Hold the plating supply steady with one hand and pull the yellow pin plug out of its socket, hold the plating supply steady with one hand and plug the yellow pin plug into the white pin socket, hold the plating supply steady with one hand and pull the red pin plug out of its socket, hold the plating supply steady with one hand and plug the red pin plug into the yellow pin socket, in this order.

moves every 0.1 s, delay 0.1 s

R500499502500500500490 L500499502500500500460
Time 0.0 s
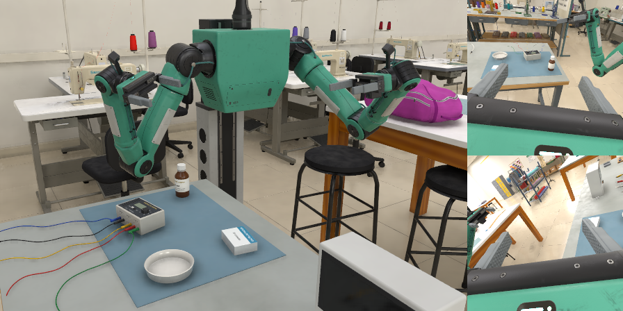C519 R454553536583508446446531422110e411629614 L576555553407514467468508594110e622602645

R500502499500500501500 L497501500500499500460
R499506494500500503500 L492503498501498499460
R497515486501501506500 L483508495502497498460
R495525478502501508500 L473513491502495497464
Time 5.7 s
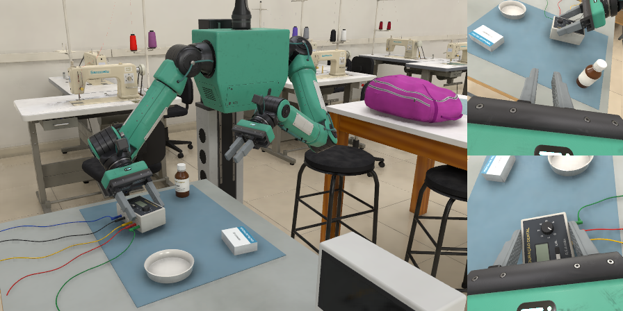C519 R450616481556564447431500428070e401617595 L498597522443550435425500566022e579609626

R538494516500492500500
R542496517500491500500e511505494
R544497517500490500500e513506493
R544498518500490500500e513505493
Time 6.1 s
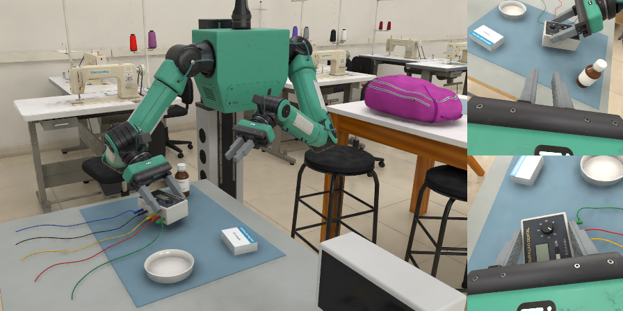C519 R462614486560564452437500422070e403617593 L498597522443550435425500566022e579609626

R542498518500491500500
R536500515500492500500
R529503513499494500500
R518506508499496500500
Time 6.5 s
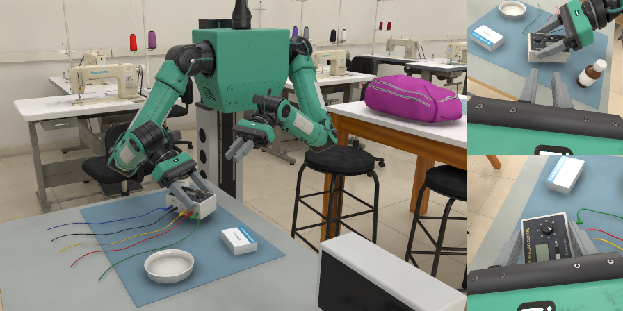C519 R482614493566564462449500414070e408619590 L498597522443550435425500566022e579609626

R508508505500498500500
R502506502
R500502502
R500499501
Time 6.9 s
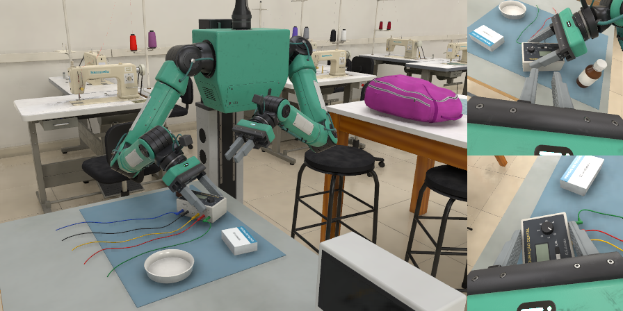C519 R486618495568564464453500412070e410620591 L498597522443550435425500566022e579609626

hold
hold
R500499501500500500518
hold
hold
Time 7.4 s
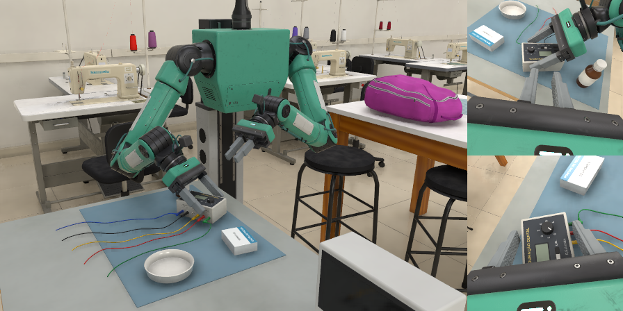C519 R486618495568564464453501412088e410620591 L498597522443550435425500566022e579609626

hold
R500493502
R500482502e502497493
R500471501
R501467501
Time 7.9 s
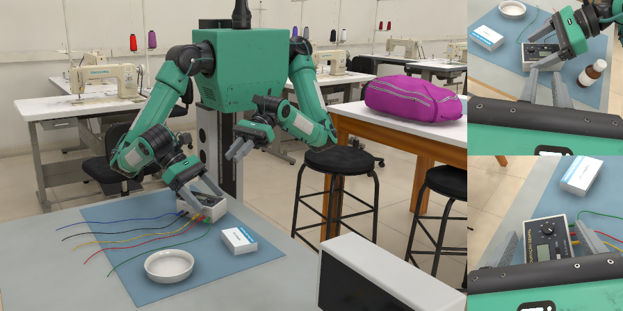C519 R486615495568564464453501412088e410620590 L498597522443550435425500566022e579609626

R501474502
R501486502
hold
hold
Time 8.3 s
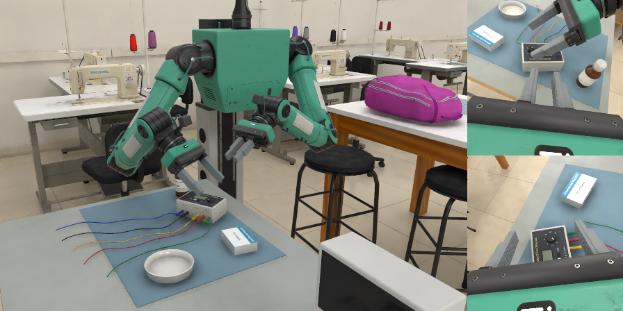C519 R486605495568564464453501412088e409616585 L498597522443550435425500566022e579609626

hold
R500499501499500500500e493495499
Re477482497
R500498501e465470494
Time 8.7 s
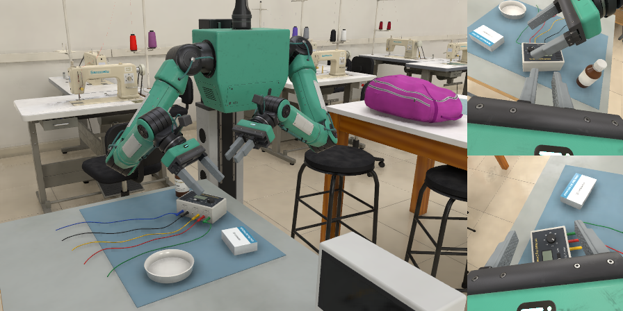C519 R487605495568564464453500412088e408616585 L498597522443550435425500566022e579609626

Re463464492
R501498502e466461491
Re469459491
R501498502e472457491
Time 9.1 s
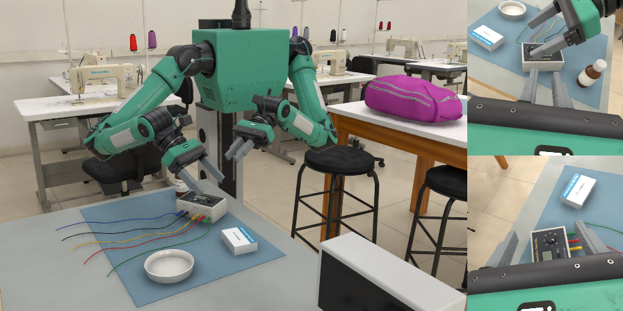C519 R486605495567564464452500412088e393602582 L498597522443550435425500566022e579609626

R501498501e476456490
R501498501e480456489
R501498501e484457489
R501498502e488459490
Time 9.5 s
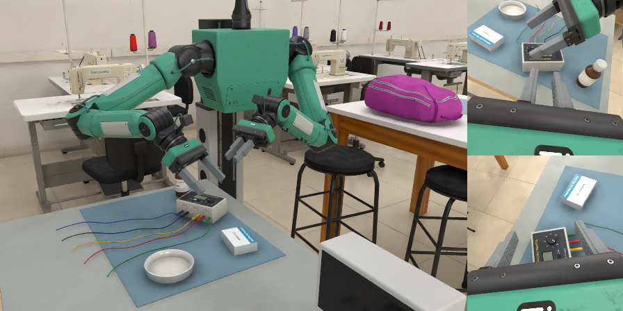C519 R487605495567564463452500412088e382583578 L498597522443550435425500566022e579609626

R501498502e491462491
Re494465491
R501498502500499500500e497472492
Re499477493
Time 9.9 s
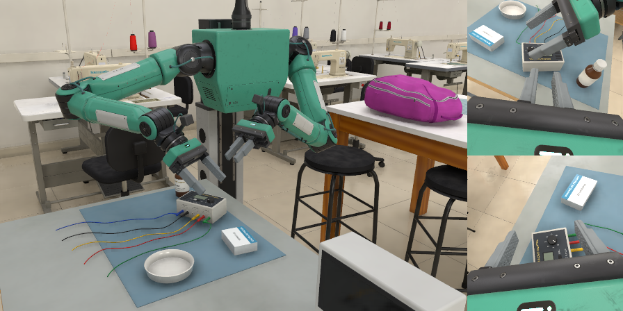C519 R486605495567564463452500412088e378566574 L498597522443550435425500566022e579609626

R501499502e500482494
Re501486495
Re501489496
R501498502e501489496
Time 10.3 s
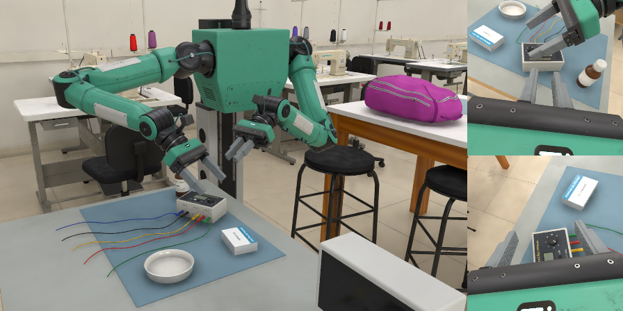C519 R486605495567564464453500412088e377557572 L498597522443550435425500566022e579609626

Re502492496
R502498501e502493496
Re502493496
hold
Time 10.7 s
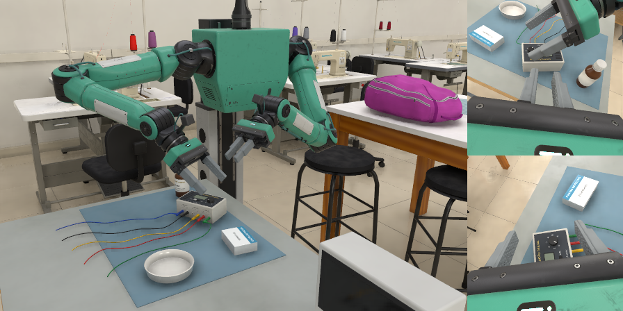C519 R486605495568564464453500412088e377552571 L498597522443550435425500566022e579609626

Re501497498
hold
hold
hold
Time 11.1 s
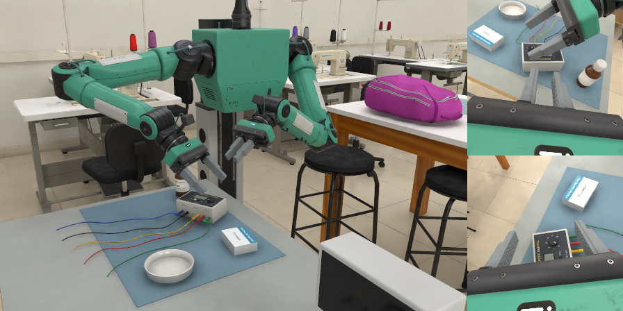C519 R486605495568564464452500412088e377550570 L498597522443550435425500566022e579609626

R501499502508508495460
R500499502518517490460
R500498502527525485460
R500498501533531482460
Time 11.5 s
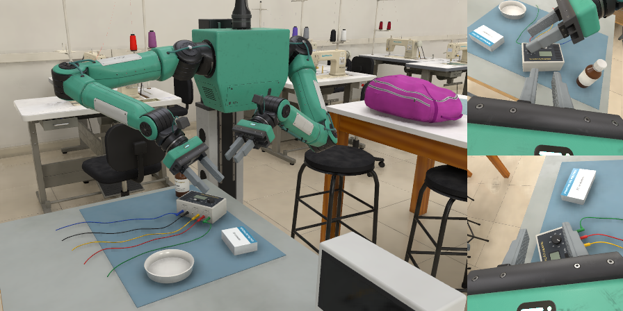C519 R486605495568564464440520423041e377550570 L498597522443550435425500566022e579609626

R501499501536534481478
R500499501534532482500
R495500499523523490500 L499500500
R489502496513513498500 L496502497
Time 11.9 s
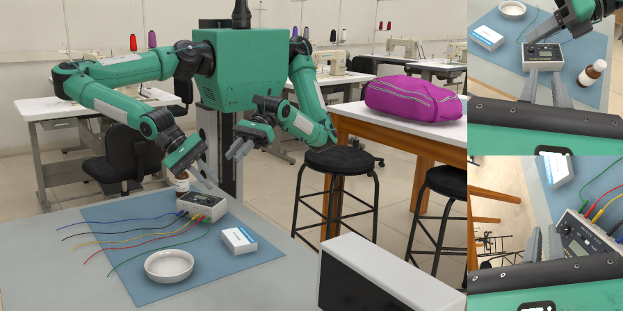C519 R486605495567564464427564476011e377550570 L498597522443550435425500566022e579609626

R482504492510509502500 L490506490e500488489
R476506490512511504500 L485511483e499482483
R473506488514512505500 L481515477e495478480
R474506489514512505500 L478518475e487478480
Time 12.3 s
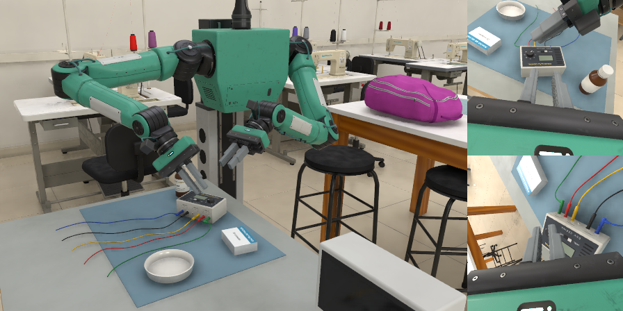C519 R478608491559573465422563500011e377549571 L493601516443550435425500566022e579605623

R479509491514512505500 L477517474e485475479
R486513493513513505500 L479516476e482476481
R497517495513512505500 L484513481500500500500e484479484
R506520498512511504500e517515483 L488510487e488481487
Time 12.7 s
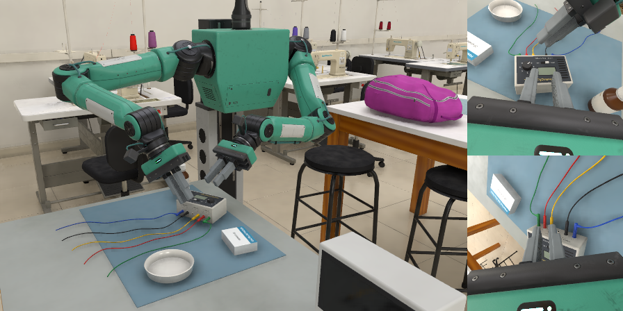C519 R470613487548583471421555526011e379551569 L484608505443550435425500566022e573596614

R508518500510509503500 L493506493e493486491
R506511500507507503500 L497503497e497489494
R503506502
hold
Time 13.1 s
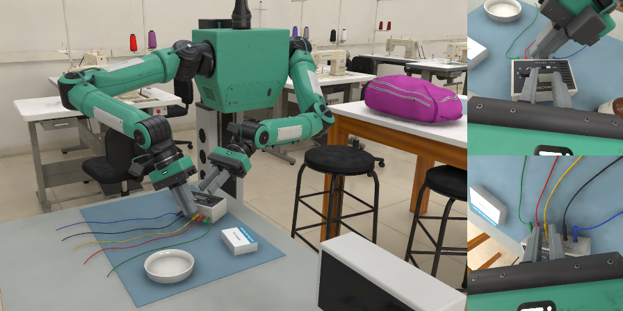C519 R472620486541588477422547542011e384556563 L481611501443550435425500566022e571590611

hold
hold
L500500501
L500505501
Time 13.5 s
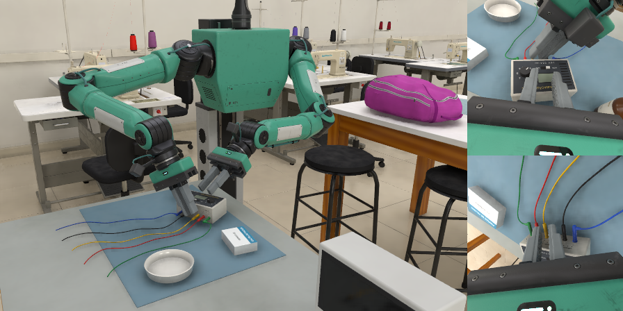C519 R472620486541588477422547542011e385556563 L481611502443550435425500566022e571590610

L500511502
L500512502
L501511501
L502514501501500499500e498499499
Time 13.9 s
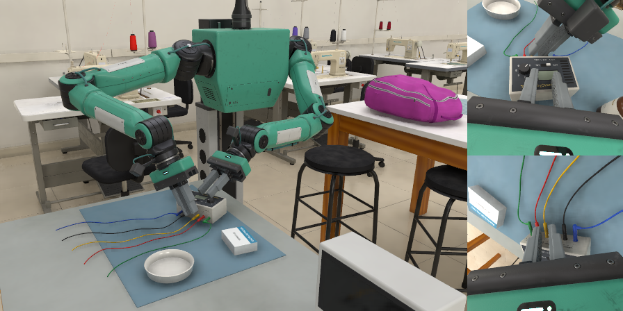C519 R473620486541588477422547542011e385556563 L481614502442549435425500566022e570591611

L502516501
R501500499 L503518500
L503519500
hold
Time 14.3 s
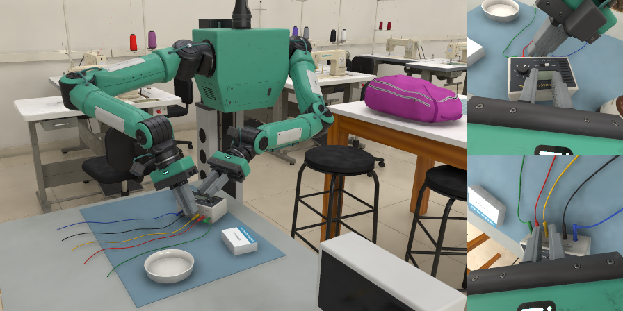C519 R473620487541588477422547542011e385556563 L480614502441547434425500567022e570591611

hold
R502503500
R505506501 L503520500
R505508501
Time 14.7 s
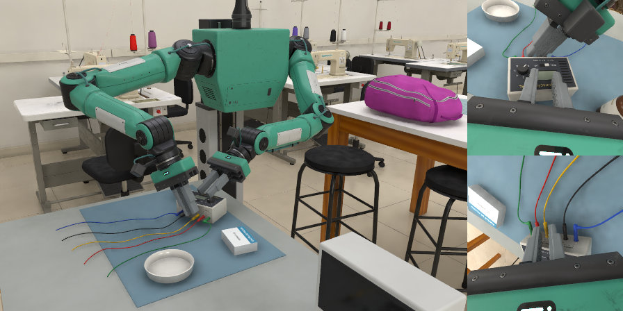C519 R473620486541588477422547542011e385557563 L480614502441546434425500567022e570591611

R504507499
R502504499501500500500
hold
hold
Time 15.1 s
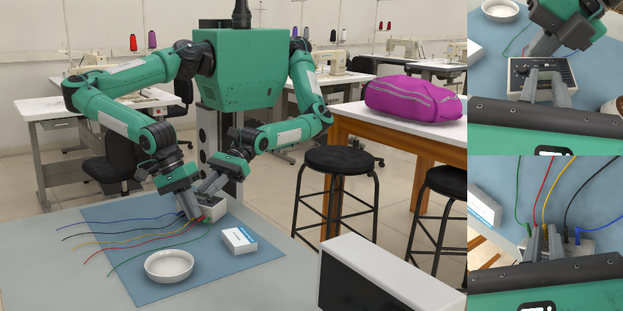C519 R475623487541588478422547543011e387558562 L480614502441546434425500567022e570591611

hold
hold
R500501499
R500501498
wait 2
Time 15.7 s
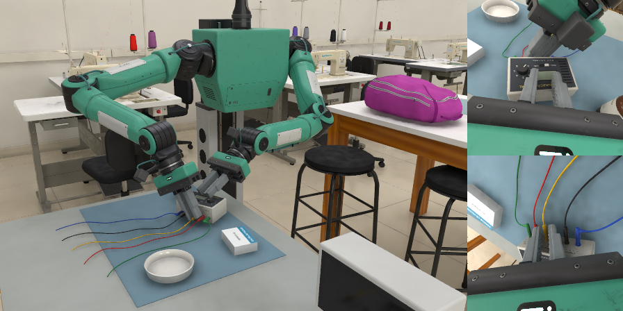C519 R475623486541588478422547542011e387559561 L480614502441546434425500567022e570591611

hold
R500500500500500500489
hold
hold
hold
